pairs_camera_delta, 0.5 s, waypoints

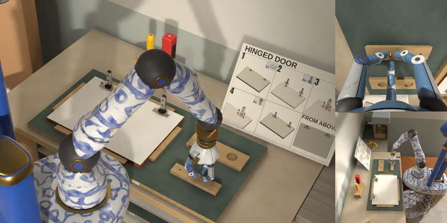R 108 202 1778, -5 73 68, -47 -62 63, 19, tips 0 -17 147, 15 9 147, -15 9 147. Base. Camera 1411, 4 -73 -68

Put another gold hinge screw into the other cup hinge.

position x=+0 y=+6 z=+6 grip=+1 thumb thumb_x=+0 thumb_y=+0 thumb_z=+0 index index_x=+0 index_y=+0 index_z=+0 middle middle_x=+1 middle_y=-1 middle_z=+0
